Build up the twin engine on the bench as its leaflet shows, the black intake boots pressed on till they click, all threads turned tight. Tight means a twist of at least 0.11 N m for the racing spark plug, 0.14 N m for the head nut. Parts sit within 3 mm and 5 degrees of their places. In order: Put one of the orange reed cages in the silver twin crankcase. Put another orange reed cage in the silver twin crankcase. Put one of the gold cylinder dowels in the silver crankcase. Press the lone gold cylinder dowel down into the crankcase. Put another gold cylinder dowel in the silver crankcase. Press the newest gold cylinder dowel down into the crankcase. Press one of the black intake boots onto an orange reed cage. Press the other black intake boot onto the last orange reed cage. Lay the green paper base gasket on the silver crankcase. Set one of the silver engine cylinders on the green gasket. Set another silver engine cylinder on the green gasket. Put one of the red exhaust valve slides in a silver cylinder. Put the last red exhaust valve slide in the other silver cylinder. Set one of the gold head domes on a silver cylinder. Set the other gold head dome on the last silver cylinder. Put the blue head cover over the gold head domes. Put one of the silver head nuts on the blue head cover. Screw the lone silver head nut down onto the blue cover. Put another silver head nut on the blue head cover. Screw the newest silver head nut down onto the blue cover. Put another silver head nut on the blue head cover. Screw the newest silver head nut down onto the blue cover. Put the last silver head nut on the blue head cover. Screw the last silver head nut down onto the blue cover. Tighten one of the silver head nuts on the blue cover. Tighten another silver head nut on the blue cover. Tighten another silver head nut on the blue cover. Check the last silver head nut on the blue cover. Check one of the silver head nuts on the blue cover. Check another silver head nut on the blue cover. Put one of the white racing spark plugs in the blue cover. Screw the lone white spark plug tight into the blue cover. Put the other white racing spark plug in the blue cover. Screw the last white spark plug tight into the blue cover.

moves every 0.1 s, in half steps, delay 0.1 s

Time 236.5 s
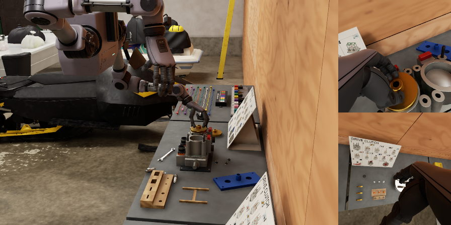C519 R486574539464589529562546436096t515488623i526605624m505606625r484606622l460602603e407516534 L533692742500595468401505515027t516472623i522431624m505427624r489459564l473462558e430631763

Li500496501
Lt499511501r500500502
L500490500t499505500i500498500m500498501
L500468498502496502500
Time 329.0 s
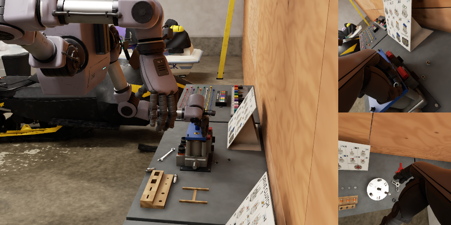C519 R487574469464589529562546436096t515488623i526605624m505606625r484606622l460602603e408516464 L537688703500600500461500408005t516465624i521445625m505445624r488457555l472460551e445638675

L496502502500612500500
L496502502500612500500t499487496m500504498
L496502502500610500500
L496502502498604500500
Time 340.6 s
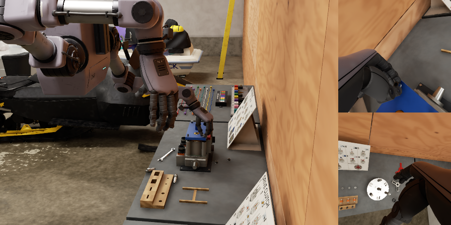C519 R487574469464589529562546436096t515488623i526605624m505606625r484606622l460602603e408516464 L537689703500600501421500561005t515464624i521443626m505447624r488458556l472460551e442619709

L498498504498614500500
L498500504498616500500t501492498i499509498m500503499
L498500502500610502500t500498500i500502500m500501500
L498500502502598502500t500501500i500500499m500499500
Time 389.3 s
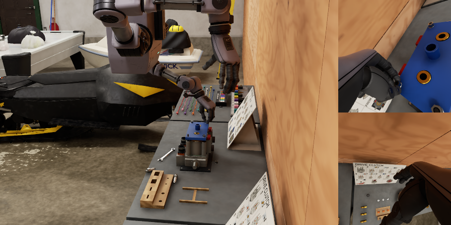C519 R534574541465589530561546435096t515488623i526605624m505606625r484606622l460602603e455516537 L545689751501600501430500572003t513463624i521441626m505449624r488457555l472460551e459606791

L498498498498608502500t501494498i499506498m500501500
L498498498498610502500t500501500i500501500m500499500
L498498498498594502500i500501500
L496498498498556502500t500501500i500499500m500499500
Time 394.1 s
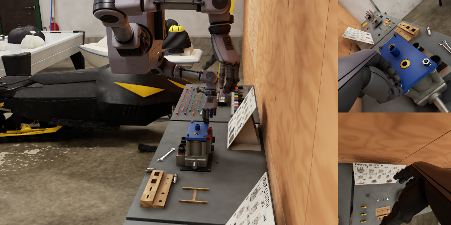C519 R534574541465589529561546435096t515488623i526605624m505606625r484606622l460602603e455516537 L545689750501600500526500597009t515466624i522440626m505445625r488459557l473461552e479616785

hold
Li500498500m500497500
L500500500t500500499
hold
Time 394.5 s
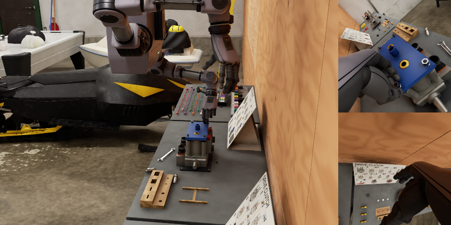C519 R534574541465589530561546435096t515488623i526605624m505606625r484606622l460602603e455516537 L545689750500600500526500597015t515469624i522437626m505440625r488459558l473461552e479617785

L502500500500468500500t500499500m500501500
L500500500500422500500m500499500r500500502l500500502
L498500504500396500500t500500501r500501504l500501504
L498502502500388498500m500498500
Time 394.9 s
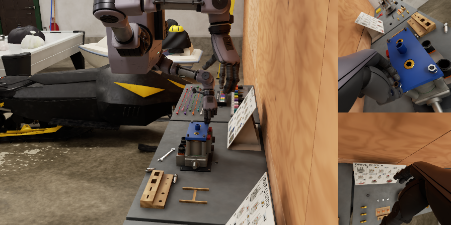C519 R534574541465589530561546435096t515488623i526605624m505606625r484606622l460602603e455516537 L545689751499600501491499600014t515468624i522437626m505440625r488459559l473461553e475611790

L500500498500390498500r500500503l500501503
L500500496498396496500
L502500496498398496500r500500501
L500500498500398498500
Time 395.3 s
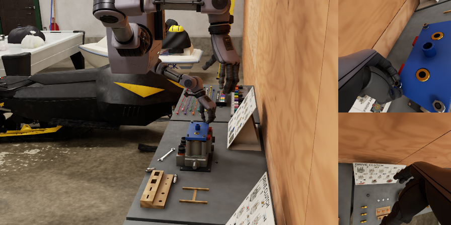C519 R534574541465589530561546435096t515488623i526605624m505606625r484606622l460602603e455516537 L545689751499600500424499564015t515468625i522437625m505439625r489459562l473462557e460606791

L500500498502396498500
L500500498502388498500t500501500
L500500498502384498500
L502500498502384498500
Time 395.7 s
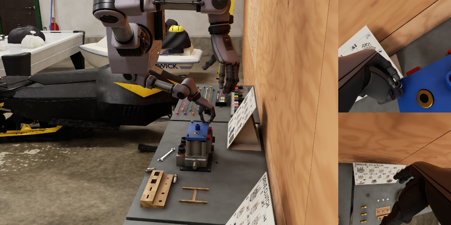C519 R534574541465589530561546435096t515488623i526605624m505606625r484606622l460602603e455516537 L545689750499600499400499493015t515468625i522437626m505438625r489460562l473462557e443621768

L502500500502384500500
L500500500502386500500r500500501l500500501
L500500500502384500500
L502500498502384500500r500500501
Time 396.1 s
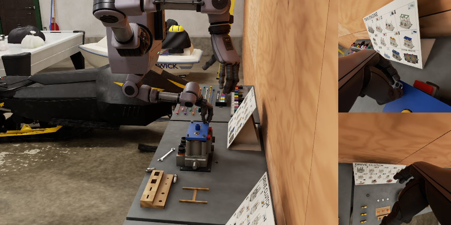C519 R534574541465589529561546435096t515488623i526605624m505606625r484606622l460602603e455516537 L545689751500600499439499421016t515469624i522437626m505438625r489460563l473463557e446635738

L502500498502384502500t500497500i500503500m500501501r500500503l500500502
L502500498500384502500t501499500i499506500m500504501
L502498500500396502500
L502498502502432502500i499506500m500505500
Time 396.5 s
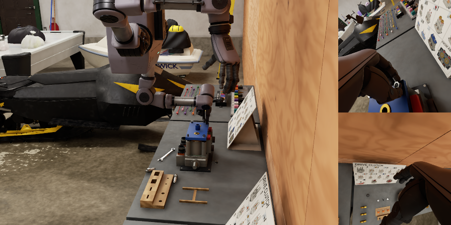C519 R534574541465589529561546435096t515488623i526605624m505606625r484606622l460602603e455516537 L545689750501600499518499402012t515468625i521441626m505441626r489460566l473463559e465642725

L500500500502478502500i499506500m500506500
L498502500500538502500i499506500m500506500
L498502500500588500500t500498499i500503499m500503499
L498502498500612500500t500492498i500505498r500500499
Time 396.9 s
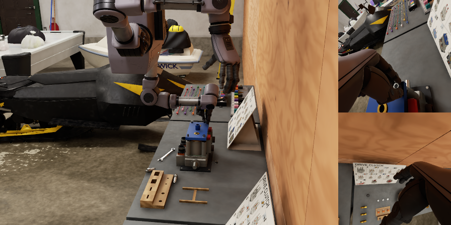C519 R534574541465589530561546435096t515488623i526605624m505606625r484606622l460602603e455516537 L545689751500600500517500401008t516469625i521445627m505446626r489460566l473462559e470642725

L498500498500614500500t500486496i499507497m500502498r500500497l500500498
L500500498500616498500t501485496i499511496m500505497
L500500498500616498500r500500497l500500497
L500500498500618498500i499514495r500500497
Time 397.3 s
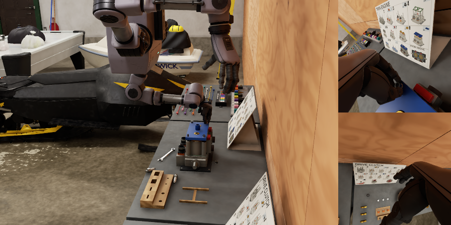C519 R534574541465589530561546435096t515488623i526605624m505606625r484606622l460602603e455516537 L545689751499600500439500421007t515467624i522440628m505450623r489460563l473462558e450637732

L500500498498616498500t501486495m500501499l500500498
L498498500498616500500r500500497l500500498
L500498500498614500500i499511496m500502499r500499497l500500498
L500498500498614500500t500488496m500503499l500499498
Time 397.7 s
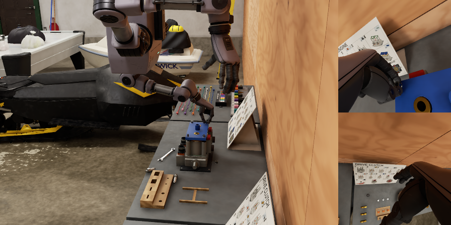C519 R534574541465589530561546435096t515488623i526605624m505606625r484606622l460602603e455516537 L545689750499600501400499493004t516465624i521442627m505449623r489460560l473462555e442626758

L498498500498610500500r500499497l500499498
L498498500498606500500
L496500500498604502500r500499498l500499498
L496502498498602502500
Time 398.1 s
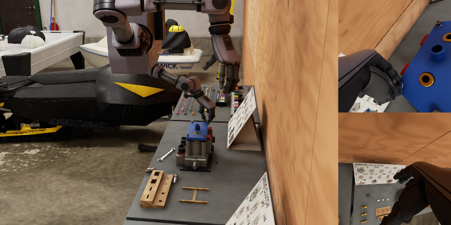C519 R534574541465589530561546435096t515488623i526605624m505606625r484606622l460602603e455516537 L546689751501600501425500566004t515464623i522438628m505452623r488458557l473462553e455609787

L490502495498602504500i499516495m500499500r500499499
L484502495498606504500t502493498i499515495r500499500
L478502496498614506500t501501500i499509496m500494501r500501504l500501503
L472502498498596506500t500509502i500501498m500490502r500501505l500501505
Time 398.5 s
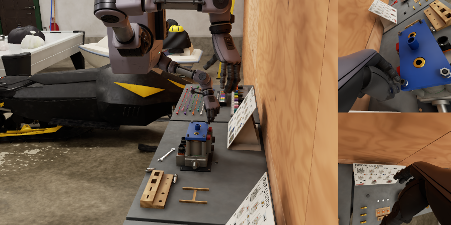C519 R535573541465589529561545435096t515488623i526605624m505606625r484606622l460602603e455516537 L549689750504600501490500599000t516457621i522439627m505450623r488457556l472461551e473608792

L468504502501556508500t499512503i500497499m500489502r500503508
L487502507502500506500t503511503i500495500r500502507l500501505
L496502502500440502500t503506502r500501505l500501504
L498502502500402500500t501502500i500497499
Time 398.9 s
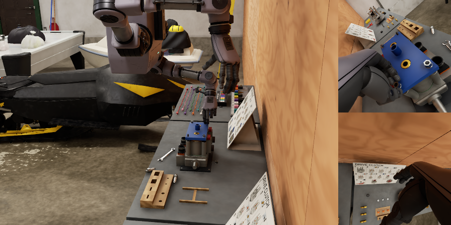C519 R534574541465589529561546435096t515488623i526605624m505606625r484606622l460602603e455516537 L545689750500600501513499599016t515469624i522438626m505438625r489460565l473462558e477615786

L498502502500388500500t500499500
L500502498500392498500
L502500498498396498500
L500498496498398498500i500499501
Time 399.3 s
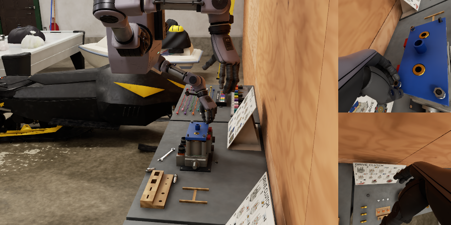C519 R534574541465589530561546435096t515488623i526605624m505606625r484606622l460602603e455516537 L545689751499600501440499580017t515469625i522437624m505438625r489460566l473463560e465604793

L500498496500396498500i500500501m500499501
L500500494500394498500t502497499i500501500
L502502498502392498500t502498499i500502500
L502500500502386498500i500501500
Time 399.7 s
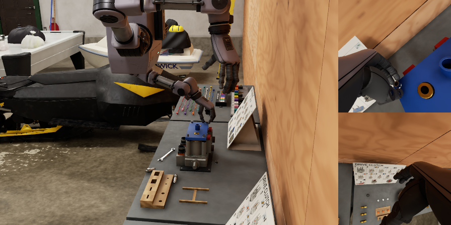C519 R534574541465589530561546435096t515488623i526605624m505606625r484606622l460602603e455516537 L545689750499600499402499517016t515469624i522437625m505437626r489460566l473463560e447615777

L502500498502384498500m500501499
L500500500502382500500t500501500
L500500500502386500500
L502500500502386500500
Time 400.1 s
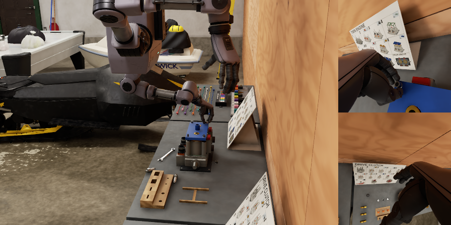C519 R534574541465589529561546435096t515488623i526605624m505606625r484606622l460602603e455516537 L545689750500600499421499438016t516468624i522437625m505438625r489460566l473463560e443631745

L502500498502384502500
L502500498502384502500i500501500m500501500
L502500498502384502500t500497500i500505500m500504500
L502500498500390502500t500501500
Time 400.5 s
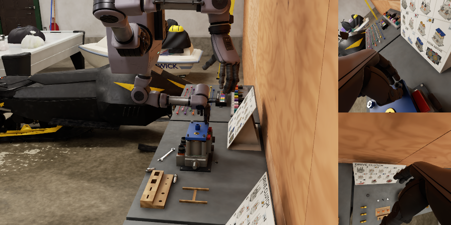C519 R534574541465589529561546435096t515488623i526605624m505606625r484606622l460602603e455516537 L545689750501600499492499400016t515469624i522438625m505438625r489460566l473463560e458640727

L504498498500420502500i500505500m500504500
L502498500502460502500i500505500m500504500
L498500500502484502500i500505500m500504500
L500500500500496502500i500501499m500504500
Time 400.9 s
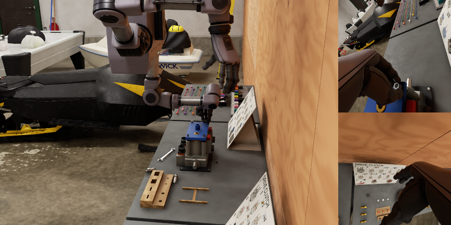C519 R534574541465589530561546435096t515488623i526605624m505606625r484606622l460602603e455516537 L545689750500600500540500408011t515470624i521443626m505444625r489460566l473463560e473643725

Li500500499m500505500
L500500498t500499500i500503499m500500499
Lt501493499i499506499m500502499r500500499l500500499
Lt501488497i499509498m500504497r500500497l500500497
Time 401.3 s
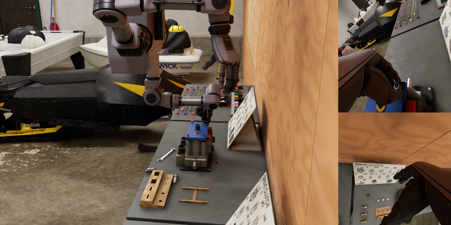C519 R534574541465589530561546435096t515488623i526605624m505606625r484606622l460602603e455516537 L545689750500600500540500408009t515470624i521444625m505446625r489460566l473463560e474643725

Lt501487496i499510497
L500500496t501487496i499511496m500506497r500500497
Lt501492498i499509497m500503499r500500497l500500498
Lt501492498l500500498
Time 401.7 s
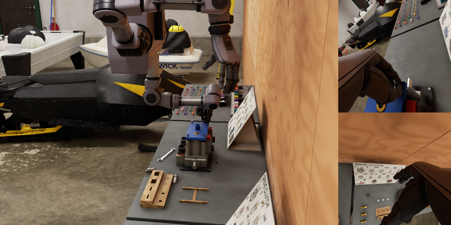C519 R534574541465589530561546435096t515488623i526605624m505606625r484606622l460602603e455516537 L545689750500600500540500408005t515467624i521444626m505448624r489460562l473463556e474643725

Lt501490497i499510496m500503498r500500497l500500498
Lt501489497i499511496m500504498r500499497l500500498
Lt502488497m500505498l500499498
L500502498500520500500r500499498l500499498
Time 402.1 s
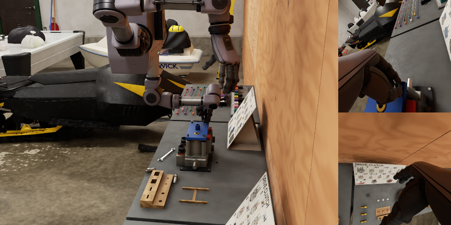C519 R534574541465589530561546435096t515488623i526605624m505606625r484606622l460602603e455516537 L545689750500600500540500408005t515467624i521444626m505448624r488459559l473463554e474643725

L500502498498564500500i499512496r500499498l500499498
L500502498498600500500m500504498
L500502498500614500500
L500502498500614498500t500488496i499511496r500499499l500499499
